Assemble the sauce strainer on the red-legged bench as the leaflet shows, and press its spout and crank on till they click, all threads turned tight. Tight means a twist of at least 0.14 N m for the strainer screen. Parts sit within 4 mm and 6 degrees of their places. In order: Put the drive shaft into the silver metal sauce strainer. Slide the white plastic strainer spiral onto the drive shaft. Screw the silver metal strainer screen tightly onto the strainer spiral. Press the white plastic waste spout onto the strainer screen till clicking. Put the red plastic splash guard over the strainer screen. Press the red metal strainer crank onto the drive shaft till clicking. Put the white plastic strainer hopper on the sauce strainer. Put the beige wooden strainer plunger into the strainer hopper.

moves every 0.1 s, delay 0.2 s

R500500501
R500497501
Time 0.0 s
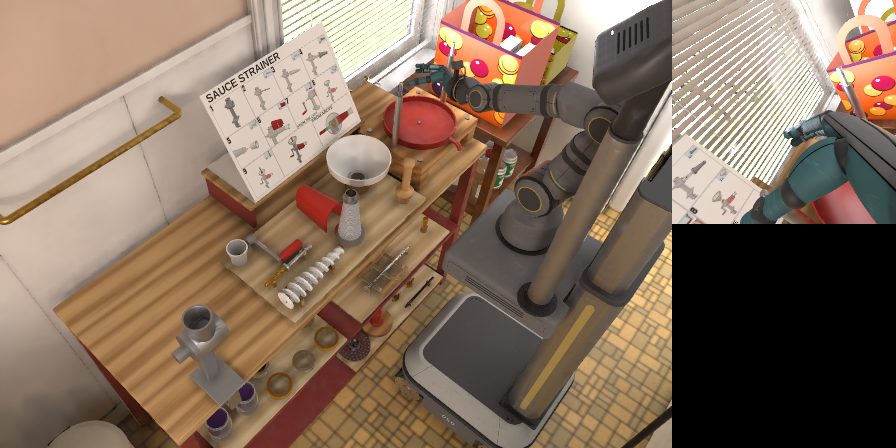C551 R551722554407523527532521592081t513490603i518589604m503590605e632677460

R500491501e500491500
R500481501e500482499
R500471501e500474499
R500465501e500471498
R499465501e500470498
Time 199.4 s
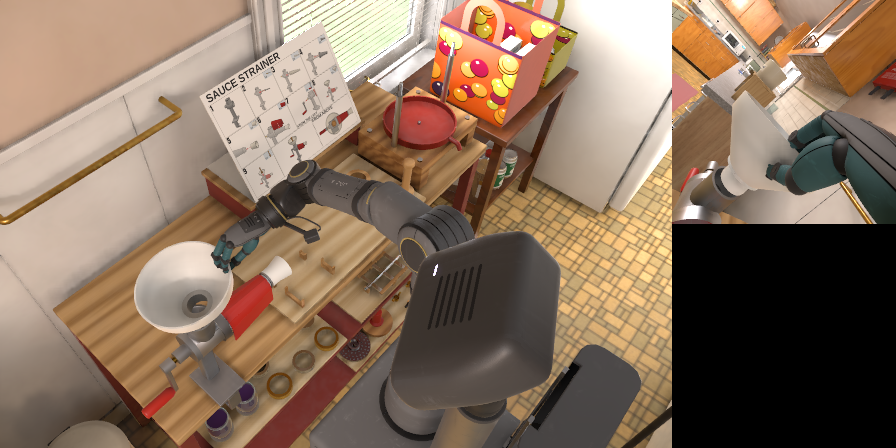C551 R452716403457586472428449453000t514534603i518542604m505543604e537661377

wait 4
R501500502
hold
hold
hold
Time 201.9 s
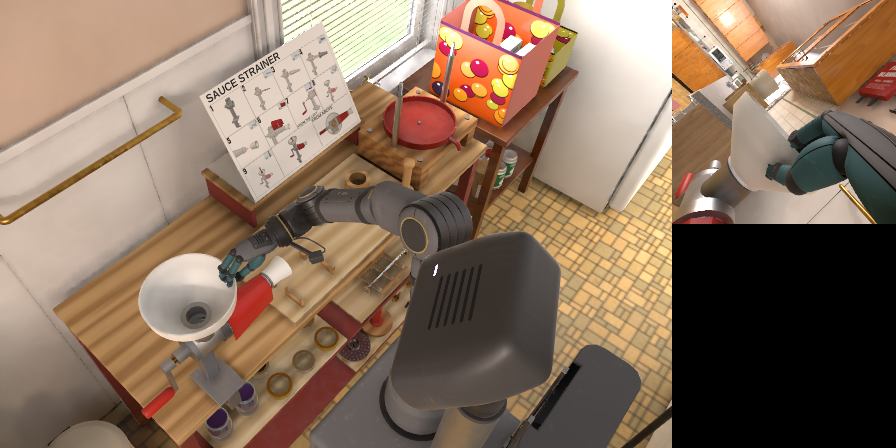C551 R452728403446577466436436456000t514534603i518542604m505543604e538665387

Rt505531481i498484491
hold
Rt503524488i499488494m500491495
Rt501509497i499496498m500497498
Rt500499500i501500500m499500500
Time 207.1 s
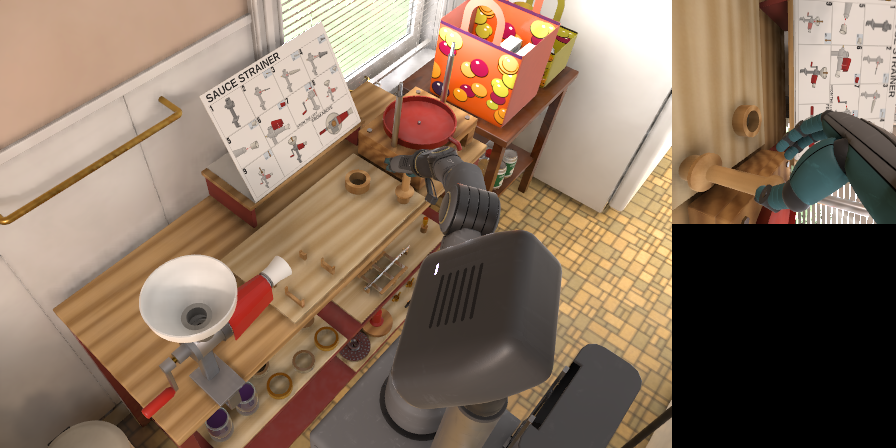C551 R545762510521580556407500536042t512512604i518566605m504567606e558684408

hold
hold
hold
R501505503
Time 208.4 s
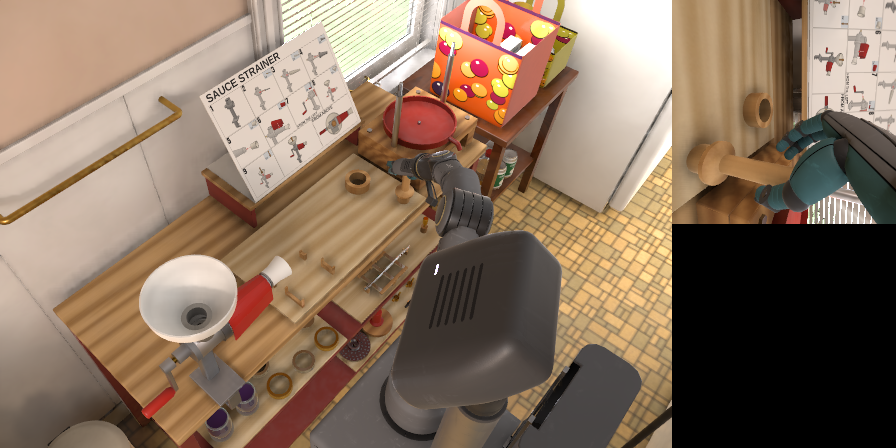C551 R548772517522580556407500536042t512512604i518566605m504567606e558694416

hold
hold
hold
hold
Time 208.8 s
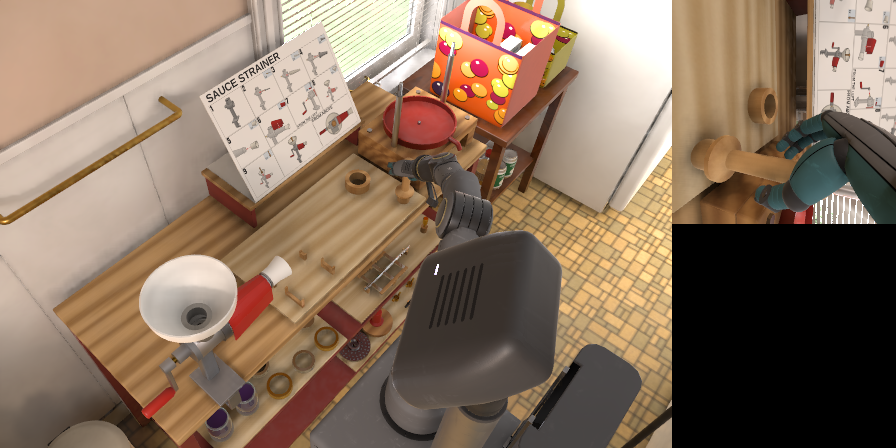C551 R549775518522580556407500536042t512512604i518566605m504567606e559698417

Rt500506500i500495500m500494500
Rt500512500i500489500m500488500
Rt500513500i500488500m500487500
Rt500506500i500494500m500494499
Rt501505499i500498500m500498499
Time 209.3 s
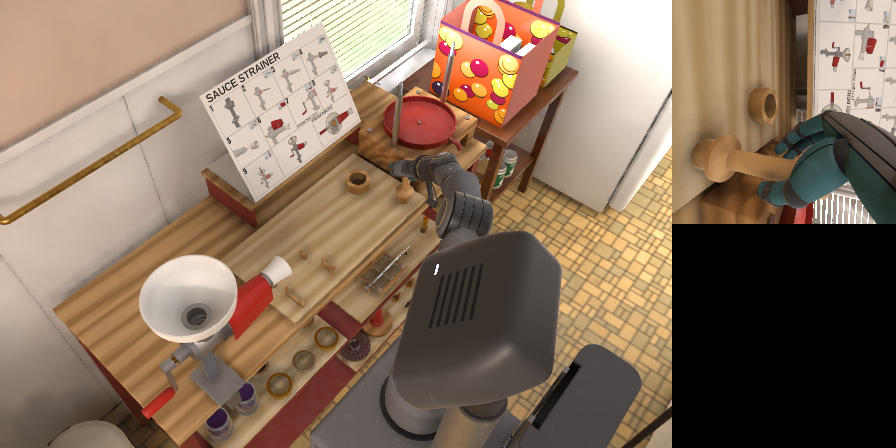C551 R549775519522580556407500536028t512519605i518559605m504559606e559698417

Rt501509497i499495498m500497498
Rt501515495i499491497m500495498
Rt501513496i499490497
Rm500496499
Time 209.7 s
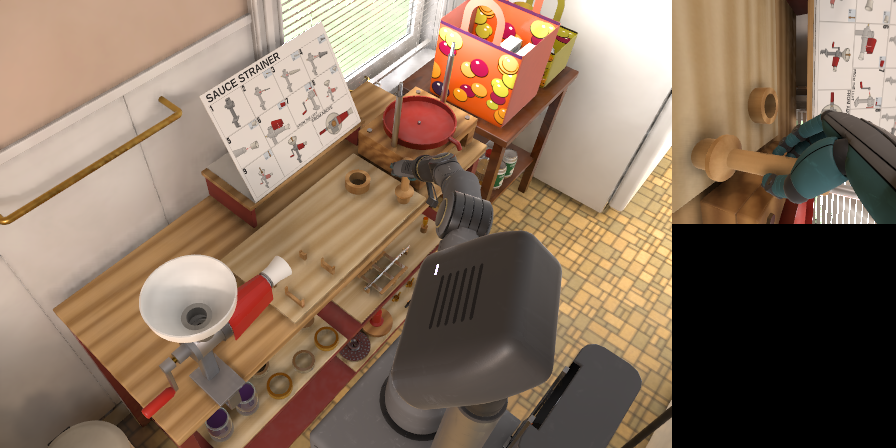C551 R549775519522580556407500536017t513525604i518556605m504554604e559698417

hold
Rt500507499i500493499m500498500
Rt500507498
hold
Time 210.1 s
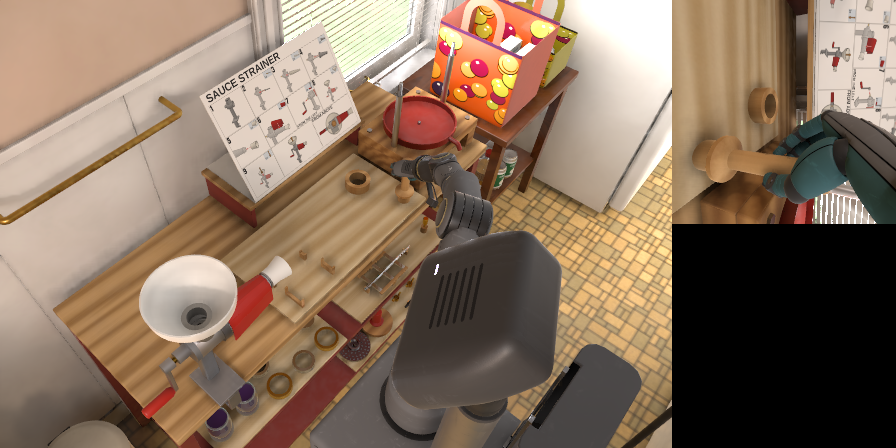C551 R549775519522580556407500536016t513526604i517555605m503553604e559698417

Ri500494498
hold
R499493500
R499480499t501510498i500493498m500497499
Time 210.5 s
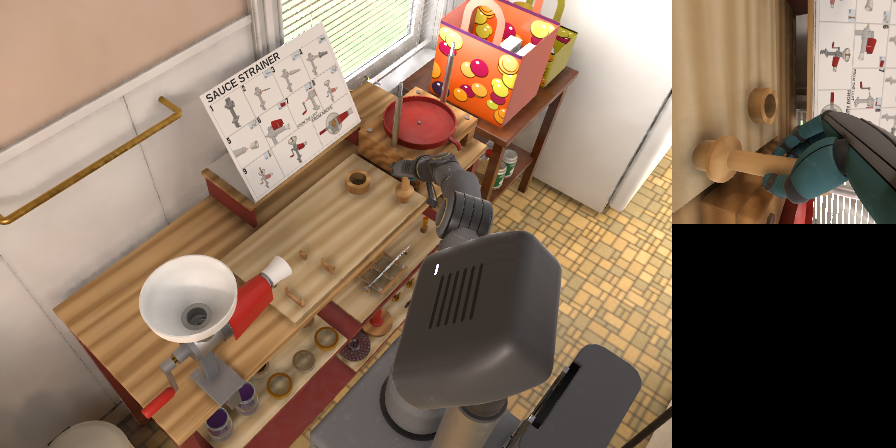C551 R549775519522580556407500536017t513525604i518555605m503553605e559698417

R495463495500497500500
R488446486501492500500
R481435478501487500500
R476430471502484501500t501510497i499492498e495456470
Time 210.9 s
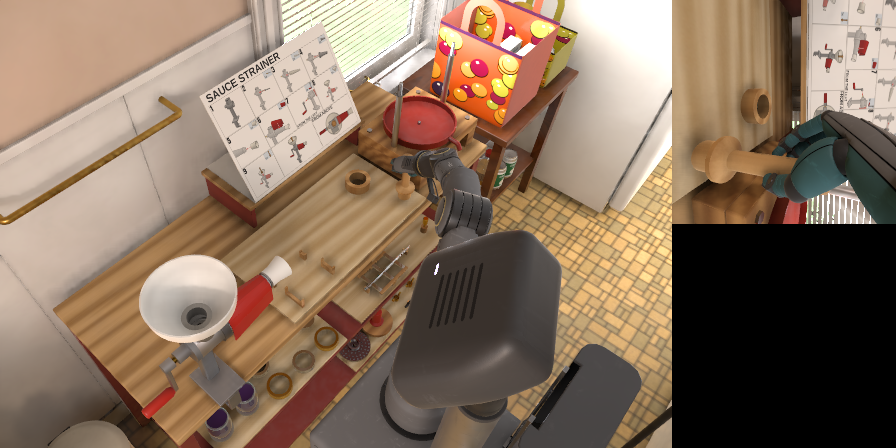C551 R548769518521580556406500535016t512525604i518555605m503553605e558695416

R473430466501481501500t501512497i499491498m500496499e495458467
R469432462501480501500t501513496i499490497
R465437457501478501500t501514496
R461443453502477501500
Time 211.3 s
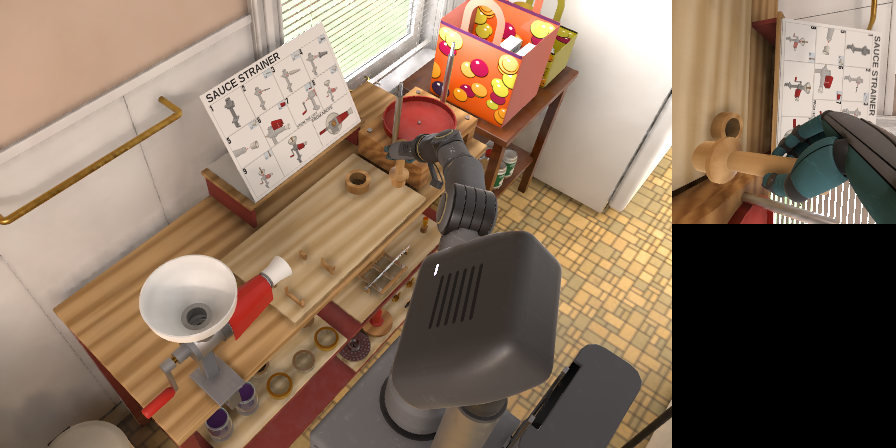C551 R541749510511579560402499520016t512525604i518555605m503553605e556683408

R457450449502476501500m501496498
R454456446502475502500
R452462443501474502500
R451466442501474502500
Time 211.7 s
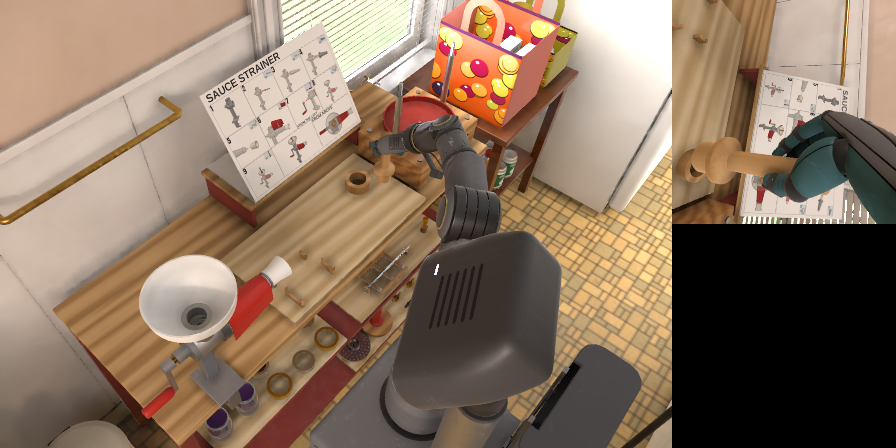C551 R530733497497578563400498498016t512525604i518554605m503553605e553672397

R450468441501474502500
R449469441501474502500
R449469441501474502500
R449469441501474502500
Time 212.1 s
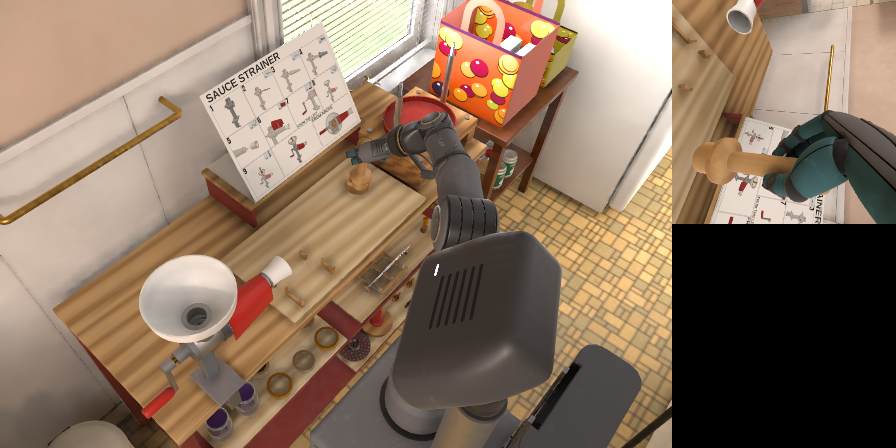C551 R515722480479576561404496472016t512525604i518554605m504553605e549665387

R449469441501474502500
R449469441501474502500
R449469442501474502500
R449469442501473502500
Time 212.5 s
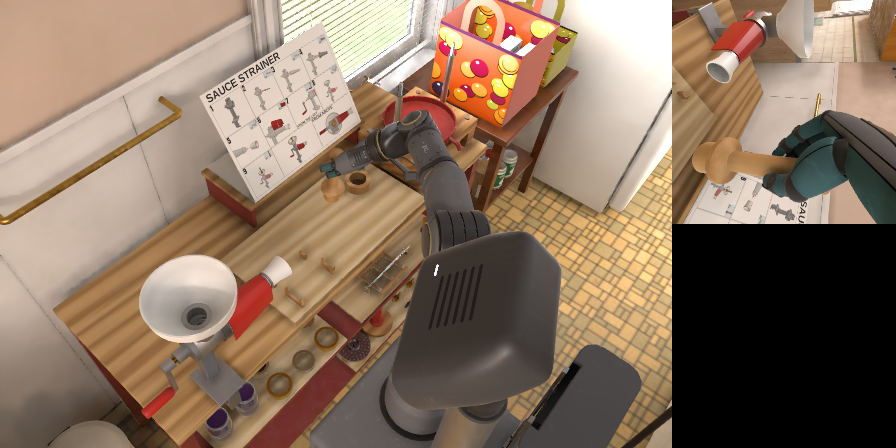C551 R500713462463575555414495449016t512525604i518554605m504553605e544661377

R449469442501474502500
R449469442501474503500
R449469442501474503500
R449469443501474503500
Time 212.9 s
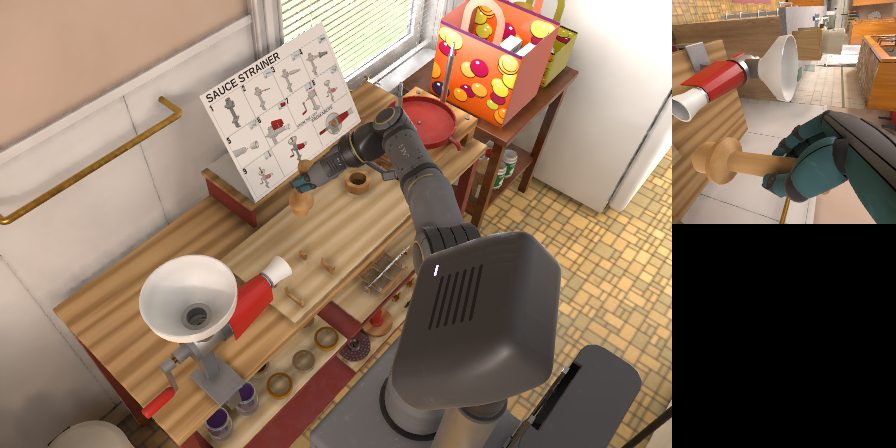C551 R485704445449573545430495428016t512525604i518554605m504553605e541659369

R449470443501474502500
R449470443502474502500
R449474442502473502500
R448483442501472503500
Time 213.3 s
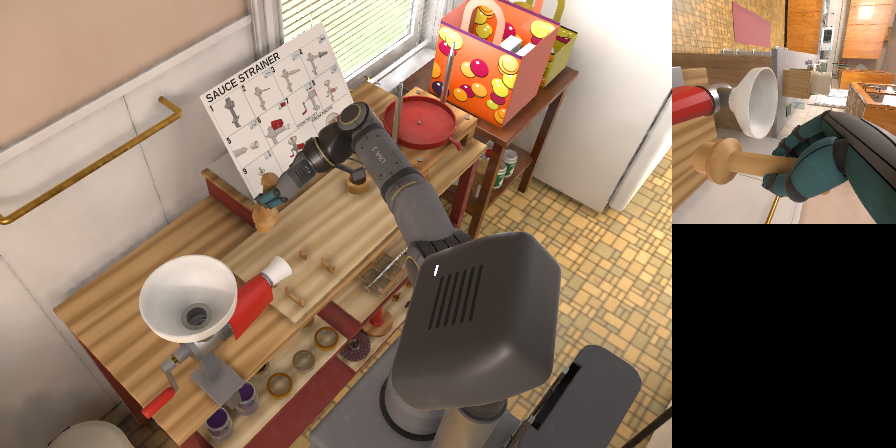C551 R469695427437572531451495413016t512525604i518554605m504553605e538659365

R448498443501471503500
R450516445501471503500
R454533450501472503500e494506532
R460548454500474503500
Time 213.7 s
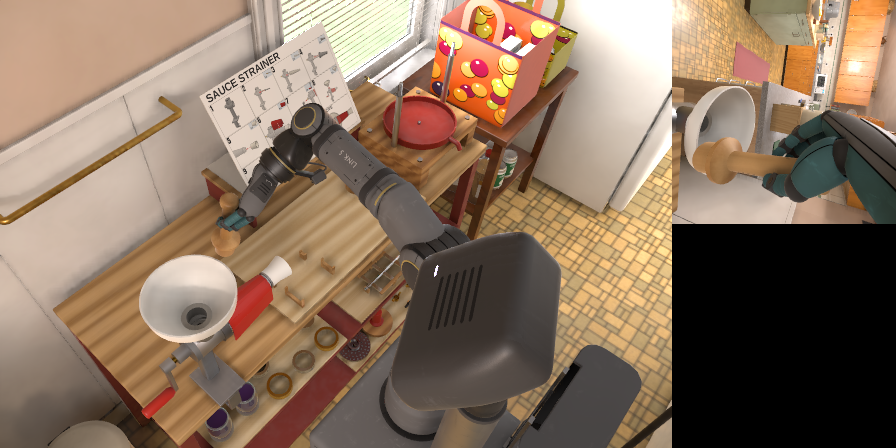C551 R454690409430570513478496403016t512525604i518554605m504553605e537659366

R471554464500480502500
R484553475500487502500
R493543486
R499528493
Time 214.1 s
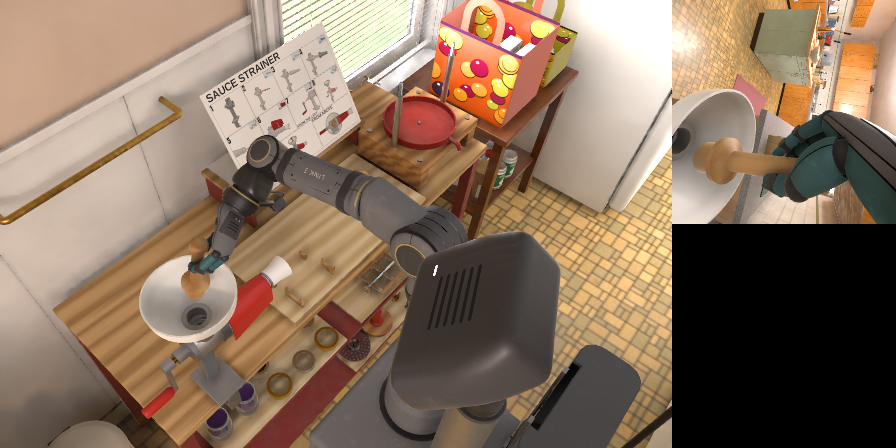C551 R442703396427568495503496400016t512525604i518554605m504553605e535661376

hold
hold
hold
hold
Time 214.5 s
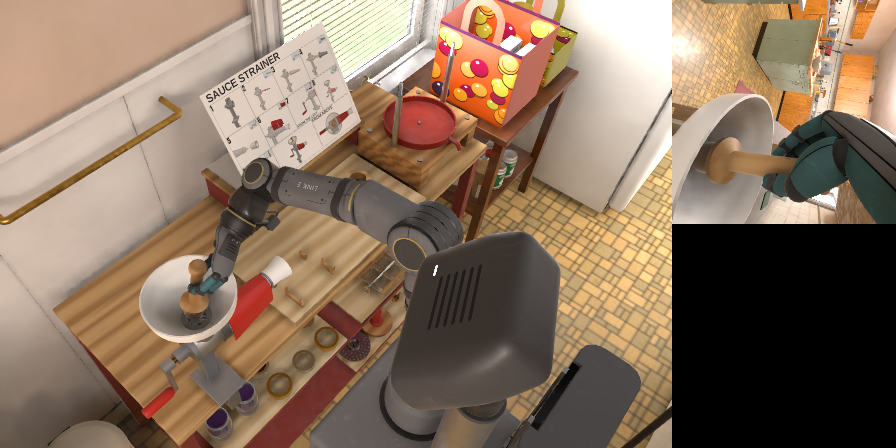C551 R441712393427567492507496400016t512525604i518554605m504553605e534662379

hold
R499503502
R498506502500500499500
R498510502
R499511502
R500510501
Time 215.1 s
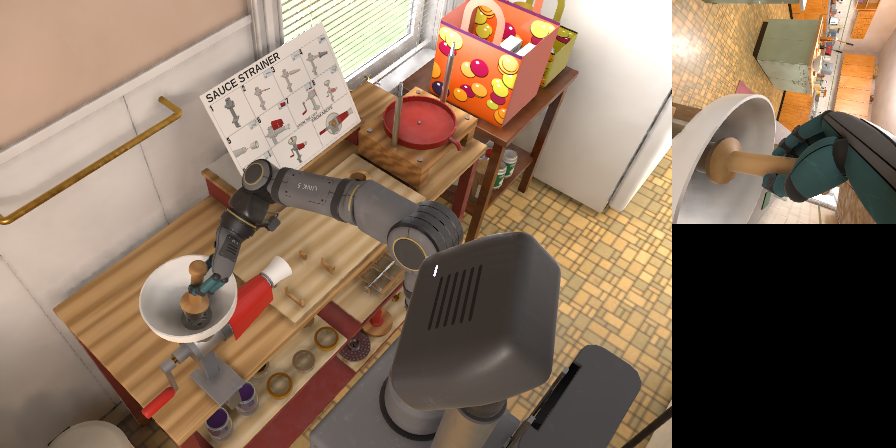C551 R441713393427568492507496400016t512525604i518554605m504553605e534662380

R501507501
R502505501
R504503501
R504503501500500499500t503514495
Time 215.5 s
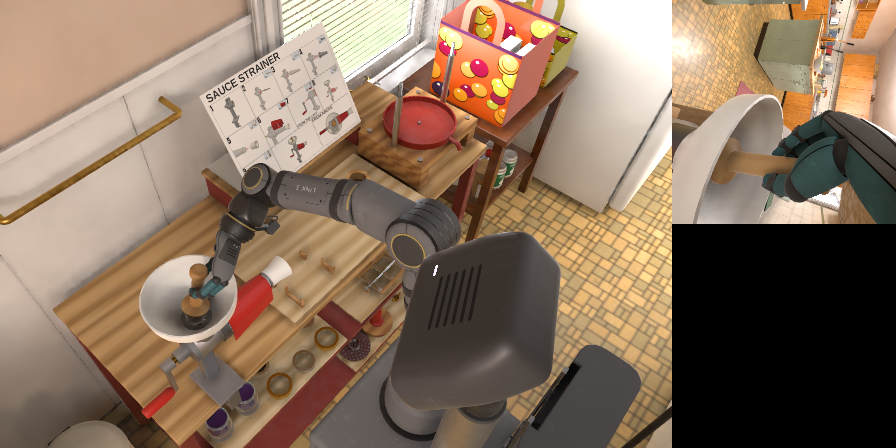C551 R441716393427568492507496400016t512525604i518554605m504553605e533663381

R503503501500500498500
R498504500501499494500
R493505500501499492500
R492504500501500492500
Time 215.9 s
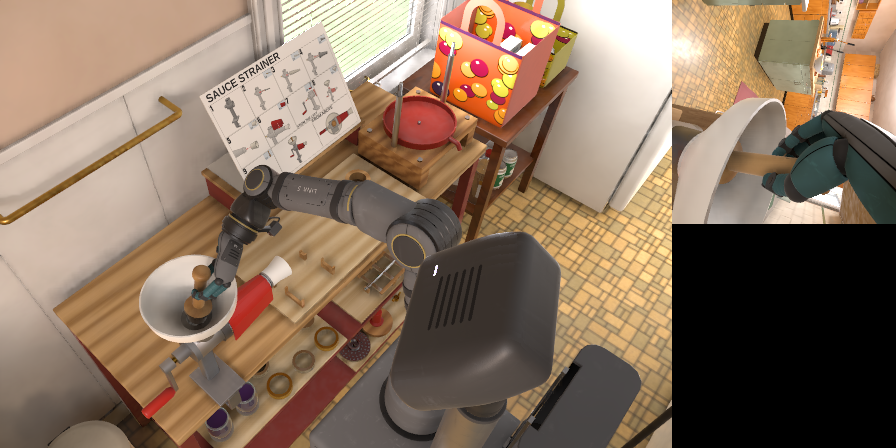C551 R441717393428569492507496400016t513525604i518554605m504553605e533663381

hold
hold
Rt501513496
hold
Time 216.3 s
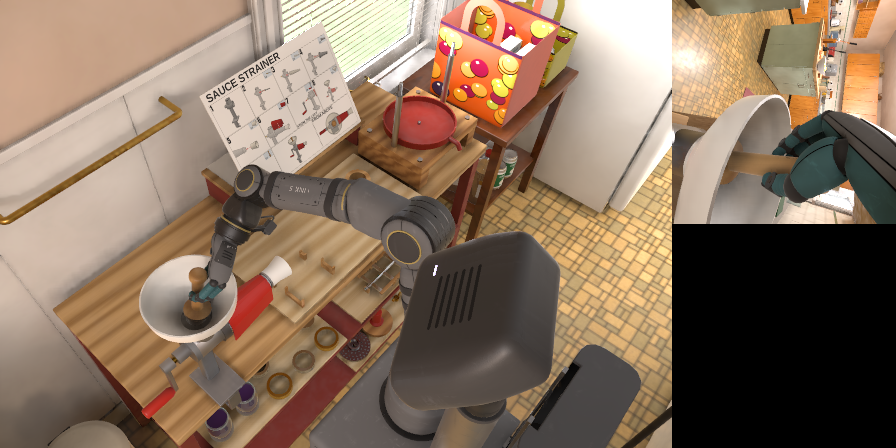C551 R440719393433574493507496400016t513526604i518554605m504553604e532664383

hold
R495503500501500495500
R490507499501500491500
R486511499501500488500
R486513499501500488500
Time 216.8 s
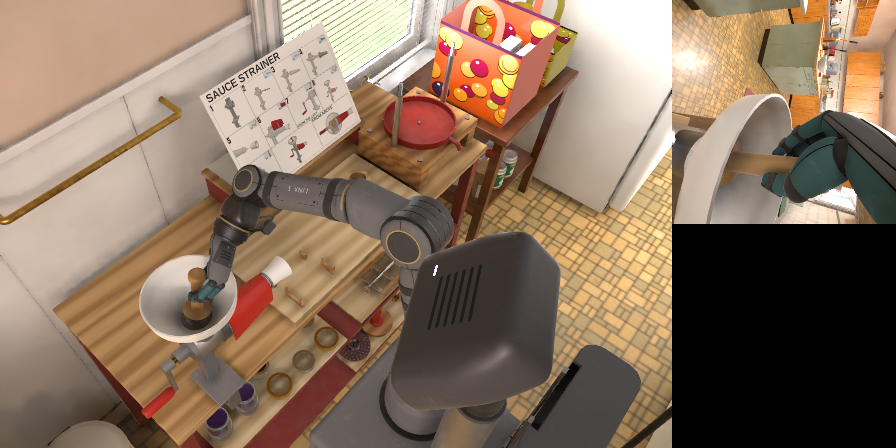C551 R440719393434575493507497400016t513525604i518554605m504553604e531664384

R491512500
R496510500
hold
Rt500513496i500490497
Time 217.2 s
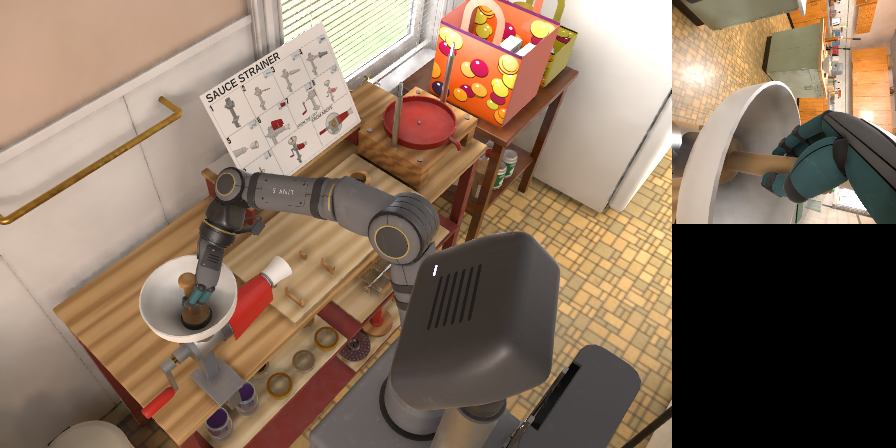C551 R436723393443582494507497400016t513525604i518554605m504553604e527667388

hold
hold
R500500501
hold
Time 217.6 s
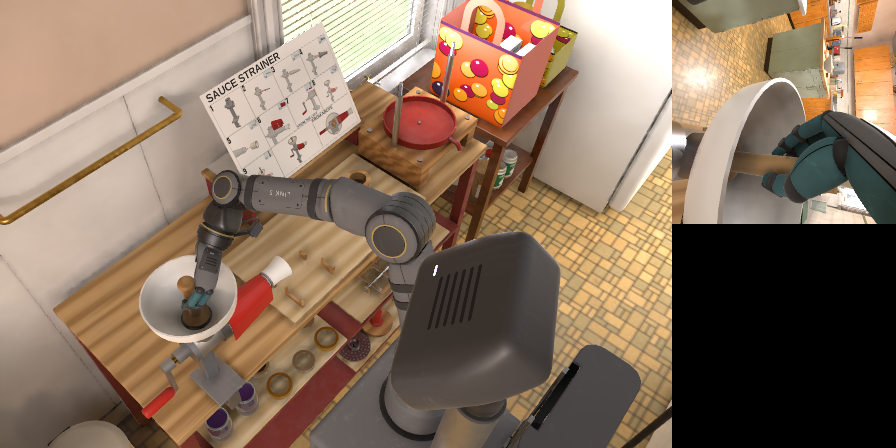C551 R436725393444583494506497400016t513525604i518554605m504553605e526668388

Rt500510497i499493498m500497499
Rt500503499i500497499m500499499
Rt500499500i500501500m500501500
Rt500499500m500501500
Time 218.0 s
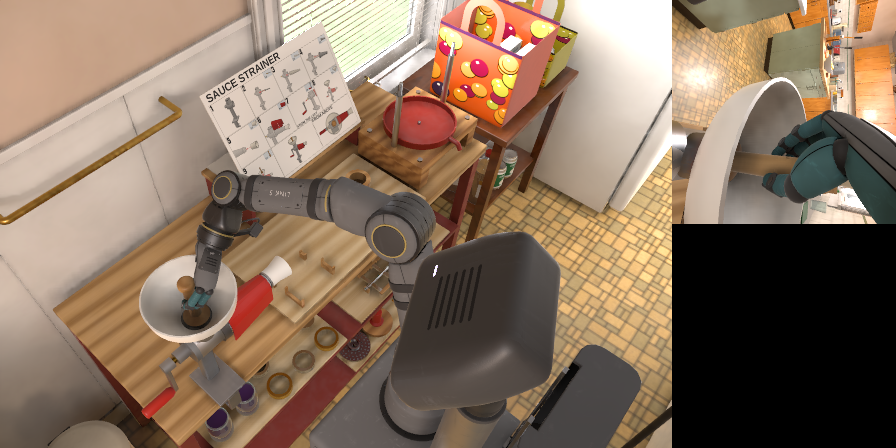C551 R436725393444583494506497400016t512525604i518554605m504553605e526668388

Rt500499500i500502500m500502500
Rt500498500i500503500m500503500
Rt500494500i500506500m500506500
Rt500489500i500510500m500511500
hold
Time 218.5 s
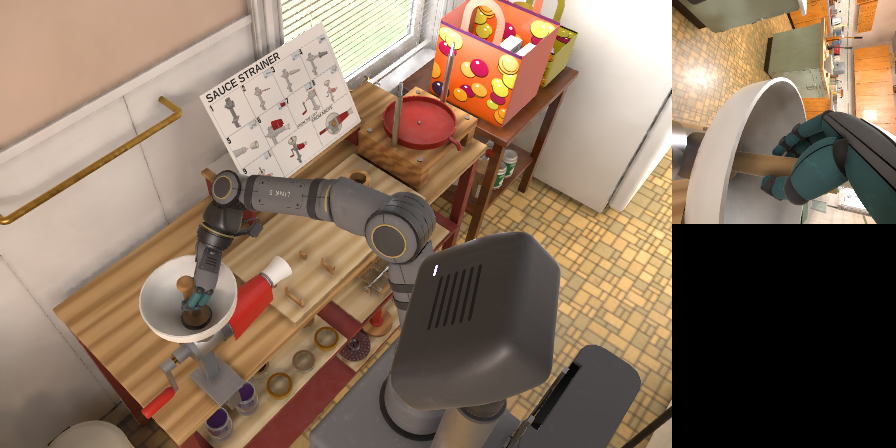C551 R436725393444583494506497400022t512523604i518557605m504556605e526668388

Ri499505500
hold
hold
hold
hold
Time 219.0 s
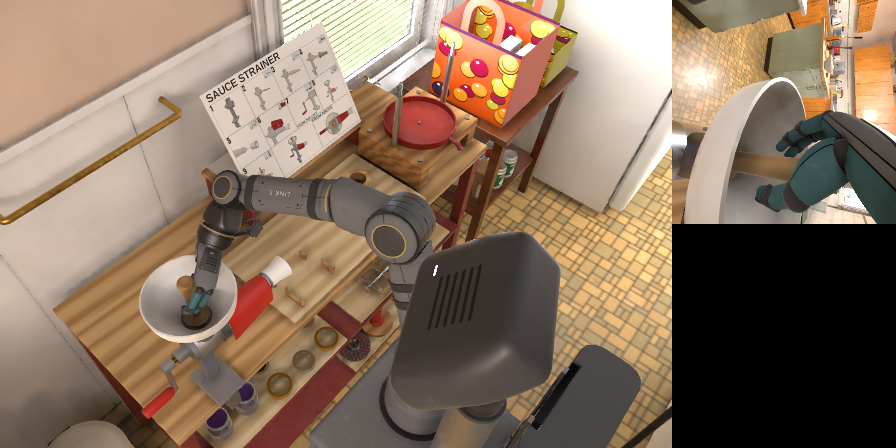C551 R436725393444583494506497400042t512512604i517566605m504566605e526668388

R505492501t501497500i500503500m500503501
R511484501t501492500i500508500m500508501
R520471502t500487500i500513500m500514500
R527461503t500483500i500516500m500517500
R532454504t500484499i500513500m500516500
R534452504i500509499
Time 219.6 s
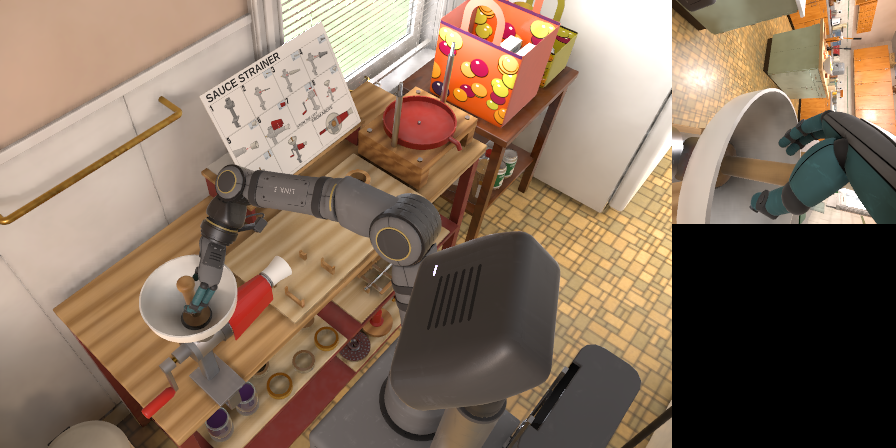C551 R439720393444583494506497400061t513503604i518576606m504576605e528666386

R531458504i500504499
R525465503
R516477502
Ri500501500
